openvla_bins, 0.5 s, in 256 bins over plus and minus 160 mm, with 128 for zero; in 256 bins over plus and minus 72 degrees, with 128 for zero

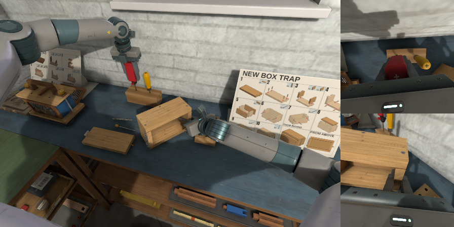R 64 24 826, -43 -14 89, 85 -39 35, 19. L -193 -191 891, 8 60 79, 97 13 -19, 42. Base. Camera 636, -4 -71 -70

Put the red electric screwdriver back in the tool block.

128 128 128 128 128 128 0 128 136 137 128 128 128 66 128 128 128
